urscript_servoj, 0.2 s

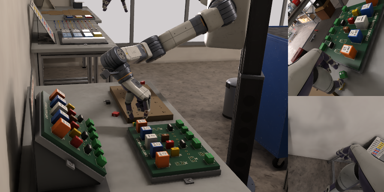R joints 114 27 -97 92 -103 78 -112, 614 -64 327, 0 0 -100, 100 0 0, 96, tips 15 -12 123, 21 106 124, 4 106 125, -13 107 122, -28 104 102. L joints 60 14 77 68 -92 -96 88, 347 669 46, 0 0 -100, 98 -21 0, 17, tips 15 -25 124, 15 -70 126, 6 -43 74, -10 -40 66, -21 -39 60. Torso joints 727. Base. Camera 149 1815 554, 14 -93 -35, -99 -17 4
servoj([1.9872, 0.4656, -1.6946, 1.6114, -1.7893, 1.3565, -1.9589]) # right
rq_move(0) # right
set_thumb([0.015, -0.012, 0.123]) # right
set_index([0.021, 0.106, 0.124]) # right
set_middle([0.004, 0.106, 0.125]) # right
set_ring([-0.013, 0.107, 0.122]) # right
set_little([-0.028, 0.104, 0.102]) # right
servoj([1.0526, 0.2457, 1.3376, 1.1822, -1.6144, -1.6792, 1.5289]) # left
rq_move(210) # left
set_thumb([0.015, -0.025, 0.124]) # left
set_index([0.015, -0.070, 0.126]) # left
set_middle([0.006, -0.043, 0.074]) # left
set_ring([-0.010, -0.040, 0.066]) # left
set_little([-0.021, -0.039, 0.060]) # left
set_torso([0.727])
set_base([0.000, 0.000, 0.0000])

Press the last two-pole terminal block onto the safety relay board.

rq_move(209) # left
set_thumb([0.015, -0.024, 0.124]) # left
set_index([0.015, -0.069, 0.126]) # left
set_middle([0.006, -0.043, 0.075]) # left
set_little([-0.021, -0.040, 0.060]) # left
set_base([0.000, 0.000, 0.0001])
